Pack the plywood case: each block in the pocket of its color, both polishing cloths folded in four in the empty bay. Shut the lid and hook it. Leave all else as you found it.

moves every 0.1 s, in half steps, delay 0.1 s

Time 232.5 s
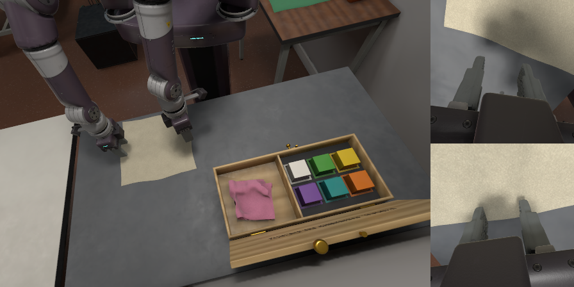C562 R398671336500600500519500402042e403550364 L459658342501600500468500595044e473536366

R502506501 L476552535501524503500
R502504501 L484558523501516503500
R502504501 L494554513
R502502501 L499542504
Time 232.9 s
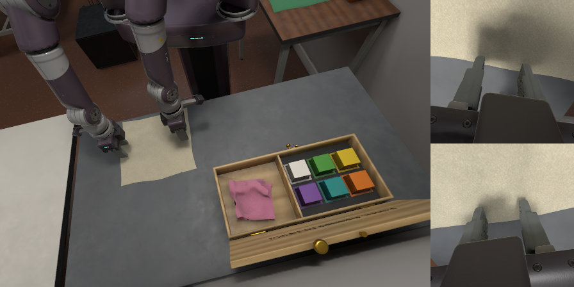C562 R398673336500600500519500402042e403551363 L455670348500600500481500598044e467546365

L502522501
hold
L502498501
hold
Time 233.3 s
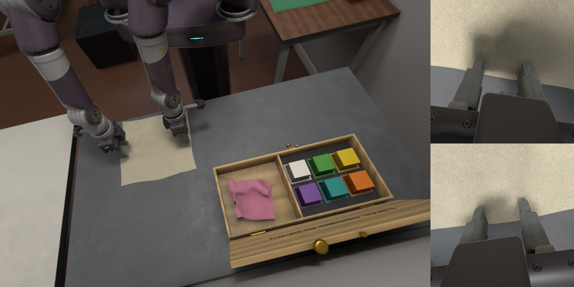C562 R398673336500600500519500402042e403551363 L455673348500600500481500598044e467549364

R502500501 L502500501
R501506503500502500500 L500506500
R501512503 L500510500
R501514503 L500512500
R501512503 L502510501
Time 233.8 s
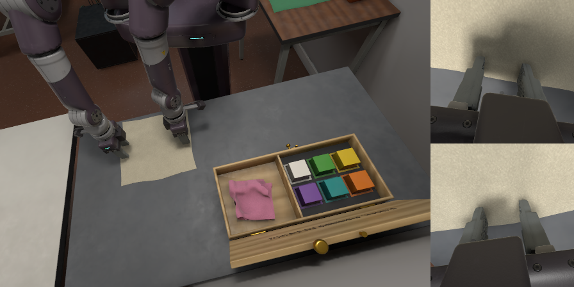C562 R398675336500600500518500402042e403553363 L455675348500600500481500598044e466551364

R501510503 L502508501
hold
R502508501
R501506503 L502506501
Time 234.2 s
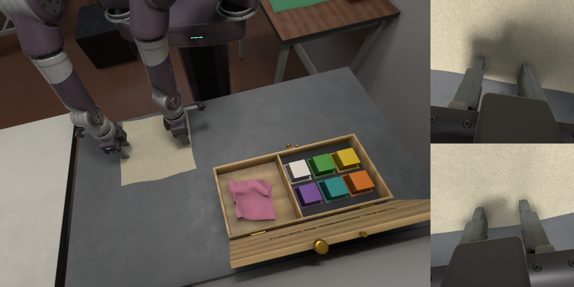C562 R398676336500600500518500402042e403554362 L455675347500600500481500598044e466551363

hold
L502506501501500498500
hold
R501504503500500500490 L503504502500500500490
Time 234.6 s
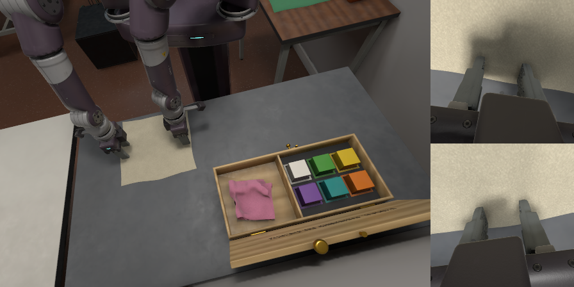C562 R398675336500600499518500402042e403553363 L455675347501600500481500598044e466551363

R503504502
R503506502500500500490 L505506503500500500490
R505506503500500500490 L505506503500500500490
R505504503500500500490 L507506505503500499490
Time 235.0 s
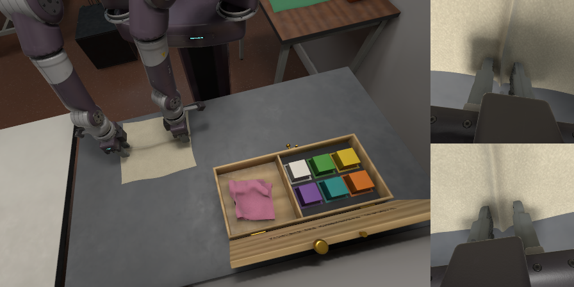C562 R398676336499600499518500402022e403553363 L455675347500600500481500598024e466551363

R505504503501500498490 L507504505503500499490
R505506503501500498491 L507506505500500500493
R504506505500500500494 L508506506500500500493
R505504506500500500495
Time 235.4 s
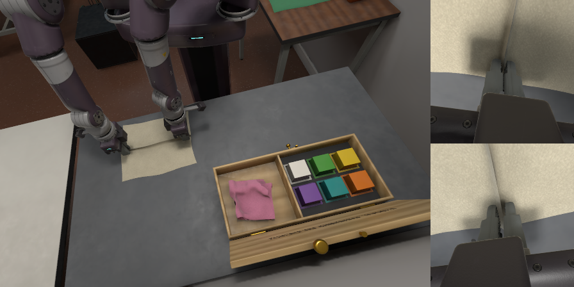C562 R399675336500600500518500402005e404553362 L455675347500600500481500598005e467551363

L507506505501500498495
hold
hold
hold
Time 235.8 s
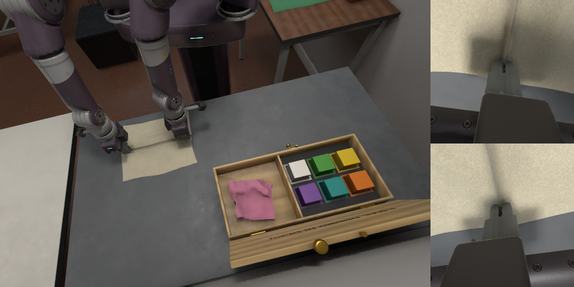C562 R399675336499600500518500402002e404553363 L456675348500600500480500598002e467551363

R503500502 L505502503
R503494502 L505494503
R502478501 L503478502
R501458503 L502460501
R501436503 L502438504
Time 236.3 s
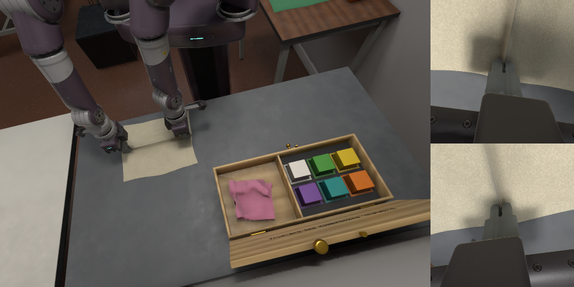C562 R399672336500600500518500402002e404549364 L456672347501600501480499598002e468546364

R501420503 L502420504
R502412501 L503412502
R502410501 L503410499
R500408500 L503410499
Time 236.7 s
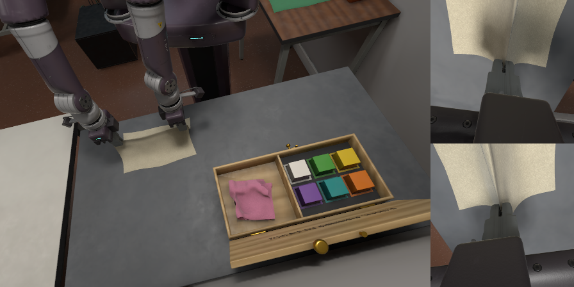C562 R399655336500600499518499402002e405534371 L456654348500600500481500598002e473530371

R499418497 L504420498
R503466485 L506466485
R507516469 L509518470
R507542459 L507544459
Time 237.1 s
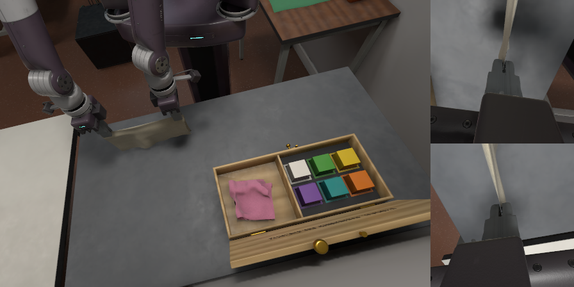C562 R400643334500600500518500402002e406530372 L457643346500600501481499598002e476526372

R508548457 L508548457
R511548456 L510548458
R511546456 L511546456
R510546454 L512546455
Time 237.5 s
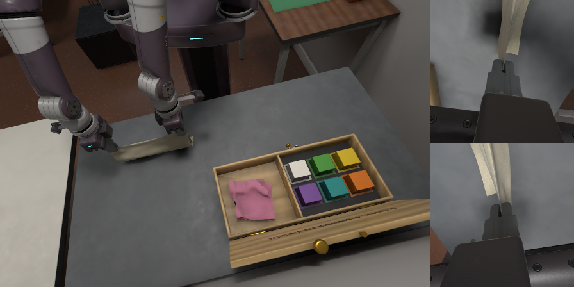C562 R401654324500600501518501402002e407542364 L459654335501600502481498598002e475536363

R511546452 L511548452
R510544454 L510546454
R510544458 L508544457
R508540460 L509540462
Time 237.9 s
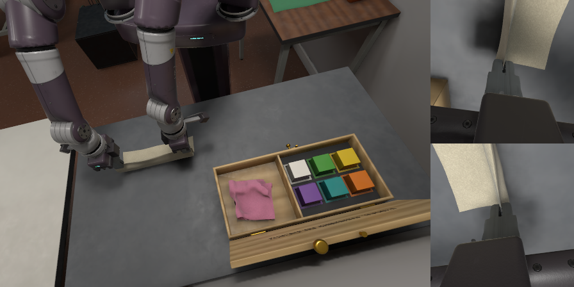C562 R403664313500600501518501402002e408555358 L461664325501600502481498598002e476548355

R509538462 L509538462
R507532469 L507532469
R507526473497498501526 L507526473497500501526
R504514483 L504514483
